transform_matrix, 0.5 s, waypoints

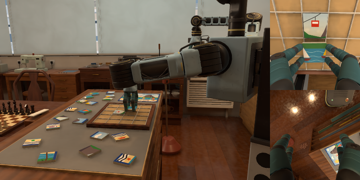R 412 -412 265, 0 0 -100, 0 100 0, 112, tips 19 -66 131, 19 66 131, -19 66 131, -19 -66 131. L 492 125 60, 0 0 -100, 51 -86 0, 50, tips 19 32 131, 19 -35 131, -19 -34 131, -19 33 131. Base. Camera -234 952 397, 63 -74 -22, -77 -64 -2
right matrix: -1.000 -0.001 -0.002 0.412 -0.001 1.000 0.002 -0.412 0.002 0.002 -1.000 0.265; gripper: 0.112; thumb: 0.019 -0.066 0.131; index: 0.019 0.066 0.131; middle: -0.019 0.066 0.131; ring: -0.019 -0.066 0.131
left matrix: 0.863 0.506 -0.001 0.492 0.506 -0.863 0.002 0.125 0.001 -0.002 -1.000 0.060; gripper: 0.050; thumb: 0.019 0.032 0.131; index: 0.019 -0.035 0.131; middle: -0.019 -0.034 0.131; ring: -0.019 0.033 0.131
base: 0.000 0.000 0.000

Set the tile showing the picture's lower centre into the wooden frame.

right matrix: -1.000 -0.001 0.000 0.412 -0.001 1.000 0.001 -0.412 0.000 0.001 -1.000 0.265
left matrix: 0.867 0.497 -0.002 0.492 0.497 -0.867 0.000 0.126 -0.002 -0.001 -1.000 0.051; gripper: 0.035; thumb: 0.019 0.019 0.128; index: 0.019 -0.014 0.127; middle: -0.019 -0.013 0.126; ring: -0.019 0.013 0.127
